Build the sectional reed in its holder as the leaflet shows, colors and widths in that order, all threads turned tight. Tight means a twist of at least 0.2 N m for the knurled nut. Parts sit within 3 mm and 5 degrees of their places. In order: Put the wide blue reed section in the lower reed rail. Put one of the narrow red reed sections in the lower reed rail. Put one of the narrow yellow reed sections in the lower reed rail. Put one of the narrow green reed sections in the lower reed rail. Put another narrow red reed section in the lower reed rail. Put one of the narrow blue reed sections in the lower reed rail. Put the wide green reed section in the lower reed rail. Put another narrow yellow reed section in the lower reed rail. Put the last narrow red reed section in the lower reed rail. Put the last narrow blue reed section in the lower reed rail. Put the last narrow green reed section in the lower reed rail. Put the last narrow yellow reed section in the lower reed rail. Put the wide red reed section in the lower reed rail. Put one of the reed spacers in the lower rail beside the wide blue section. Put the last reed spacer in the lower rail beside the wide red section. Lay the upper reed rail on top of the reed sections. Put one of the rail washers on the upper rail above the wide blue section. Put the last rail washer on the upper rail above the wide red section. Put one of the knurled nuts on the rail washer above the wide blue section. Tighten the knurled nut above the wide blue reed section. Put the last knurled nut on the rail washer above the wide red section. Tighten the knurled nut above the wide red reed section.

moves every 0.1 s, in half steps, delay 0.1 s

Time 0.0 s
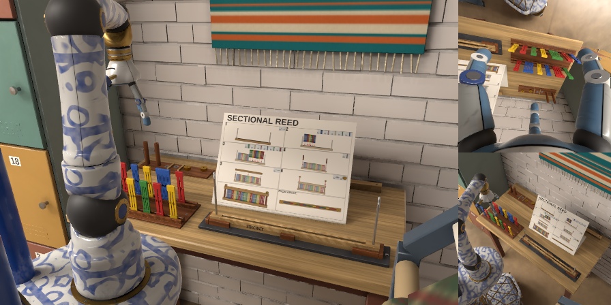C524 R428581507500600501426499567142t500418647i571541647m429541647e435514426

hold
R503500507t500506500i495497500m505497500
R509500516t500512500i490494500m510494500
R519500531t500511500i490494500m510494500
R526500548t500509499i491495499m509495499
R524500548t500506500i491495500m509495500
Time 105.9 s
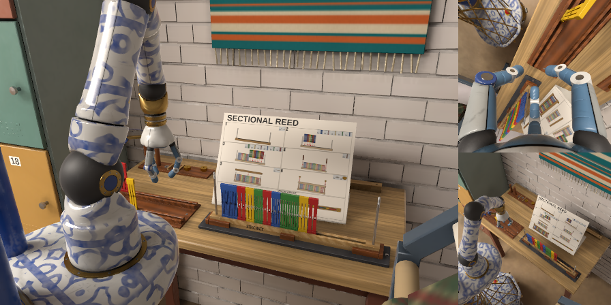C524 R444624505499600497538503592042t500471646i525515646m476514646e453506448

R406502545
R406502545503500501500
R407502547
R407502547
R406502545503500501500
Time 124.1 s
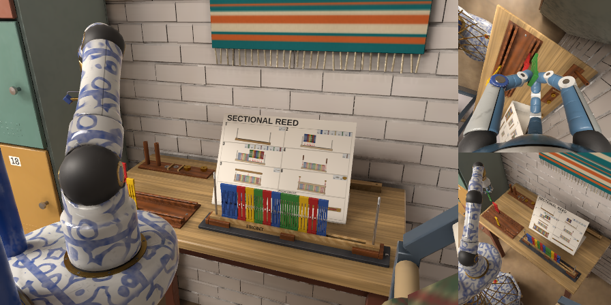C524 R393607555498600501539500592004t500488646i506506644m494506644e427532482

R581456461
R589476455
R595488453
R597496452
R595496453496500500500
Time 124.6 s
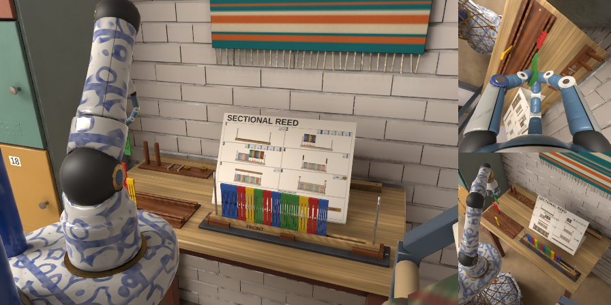C524 R416598543498600501538500592004t500488646i506506644m494506644e441517469

R595496453
R597496452
R597496452
R595494453
R593494453i484487487m516487488
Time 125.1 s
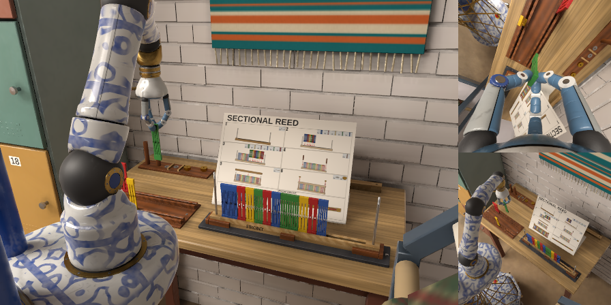C524 R443597530498600500538501592004t500488646i506506644m494506644e450509455

R595496453497500499500
R595496453
R596496454
R596494454497500499500
R595496453e526498475
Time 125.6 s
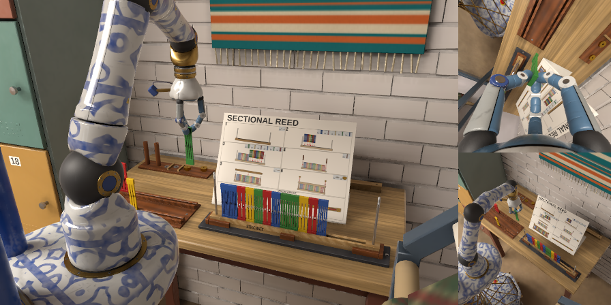C524 R469596517498600499538502592003t500488646i506506644m494506644e455505444

R595496453
R595496453
R593494453
R595496453
R596496454498500501500
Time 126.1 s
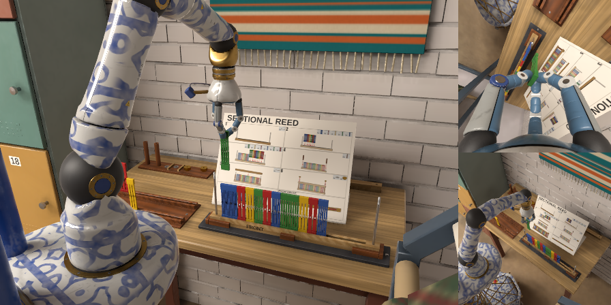C524 R496595504498600498538502592003t500488646i506506644m494506644e461504438

R596496454
R593496453
R595496453499502498500
R595496453
R596496454499500498500
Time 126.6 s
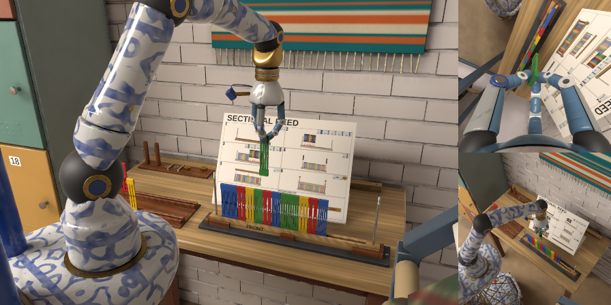C524 R522594491498600497539503592003t500488646i506506644m494506644e471507435

R593496453
R595496453497500499500
R595498453
R596504454
R587522459
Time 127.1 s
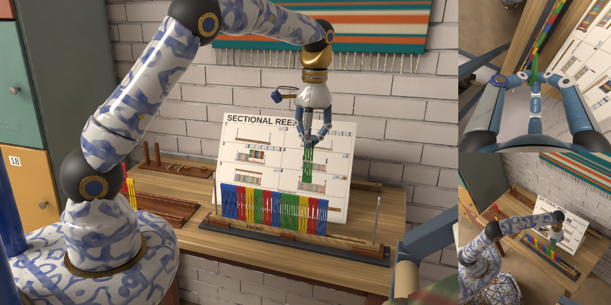C524 R549593478497600496539505592003t500488646i506506644m494506644e484515434

R574550464
R554576473i484486487m515487487
R528594485e532534494
R511598495
R502596499i483488487m516488488
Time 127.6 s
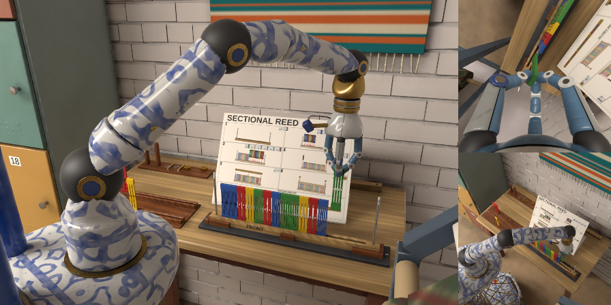C524 R564611470497600496539505592003t500488646i506506644m494506644e497528433

R497578503
R496552502
R498528501
R500510500
hold
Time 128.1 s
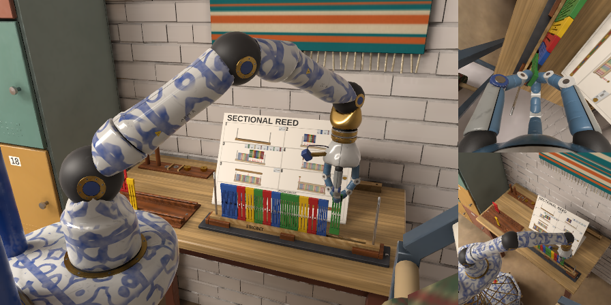C524 R564627471498600496539505592003t500488646i506506644m494506644e501533434

hold
hold
R495504502499500498500
R491510504
R492512506
R495516502
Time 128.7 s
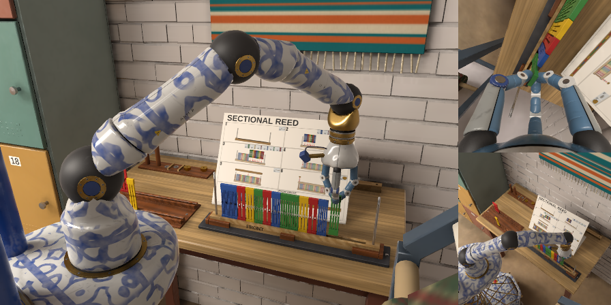C524 R563628471499600495539505592003t500488646i506506644m494506644e501533435

R495516502
R495514502
R496512502
R498510501
hold
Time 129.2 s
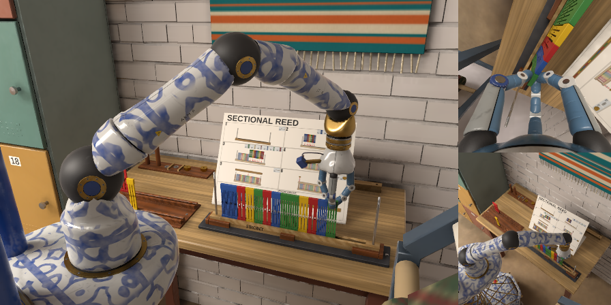C524 R562632472499600495539505592003t500488646i506506644m494506644e501534435

hold
Rt500514493i487490491m512491491
Rt500505498i496497497m504497497
Rt500499500i501500500m499500500
Rt500499500i501501500m499501500
Rt500498500i501501500m499501500
Rt500498500i502501500m498501500
